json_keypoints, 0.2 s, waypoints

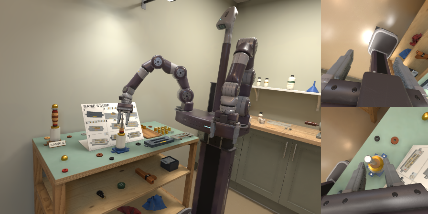R 451 -350 1043, 38 37 -85, 70 -71 0, 41. L 276 232 1102, -1 0 -100, 20 -98 0, 94. Base. Camera 1058 599 1363, -69 -70 -18, -72 68 10
{"right": {"points": [405.4, -394.2, 1144.7, 429.4, -328.0, 1042.9, 472.0, -371.3, 1043.0]}, "left": {"points": [277.0, 231.3, 1222.1, 286.7, 175.6, 1101.9, 264.3, 287.4, 1102.4]}, "base": [0.0, 0.0, 0.000]}

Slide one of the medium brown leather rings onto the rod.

{"right": {"points": [390.0, -416.5, 1179.5, 413.4, -347.8, 1077.8, 461.7, -398.1, 1078.8]}, "left": {"points": [276.2, 231.3, 1222.3, 286.1, 175.6, 1102.1, 263.7, 287.4, 1102.5]}}
